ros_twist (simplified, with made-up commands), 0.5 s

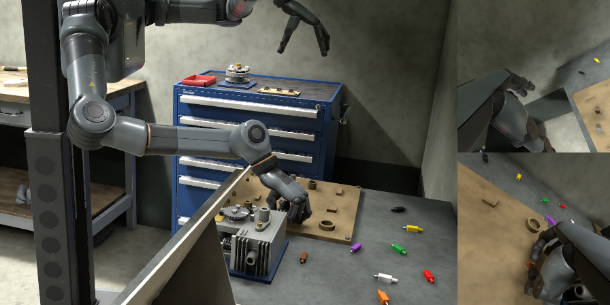R 588 -357 2, 0 1 -100, 91 -41 -1, 5, tips 17 29 108, 25 58 109, 6 45 64, -13 42 57. L 606 -12 362, 0 0 -100, -100 0 0, 96, tips 17 13 122, 29 -106 123, 6 -107 125, -18 -107 121. Base. Camera 523 -1417 522, -7 95 -32, 99 9 4

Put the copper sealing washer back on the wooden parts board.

right_twist: {linear: {x: 0.000, y: 0.000, z: -0.006}, angular: {x: 0.01, y: -0.01, z: 0.00}}
right_gripper: {position: 0.000}
right_thumb: {thumb_x: 0.000, thumb_y: -0.006, thumb_z: 0.002}
right_index: {index_x: 0.002, index_y: 0.007, index_z: 0.004}
right_middle: {middle_x: 0.000, middle_y: 0.000, middle_z: 0.000}
right_ring: {ring_x: 0.000, ring_y: 0.003, ring_z: -0.001}
left_twist: {linear: {x: 0.000, y: 0.000, z: 0.000}, angular: {x: 0.00, y: 0.00, z: 0.00}}
left_gripper: {position: 0.096}
left_thumb: {thumb_x: 0.000, thumb_y: 0.000, thumb_z: 0.000}
left_index: {index_x: 0.000, index_y: 0.000, index_z: 0.000}
left_middle: {middle_x: 0.000, middle_y: 0.000, middle_z: 0.000}
left_ring: {ring_x: 0.000, ring_y: 0.000, ring_z: 0.000}
cmd_vel: {linear: {x: 0.000, y: 0.000}, angular: {z: 0.000}}
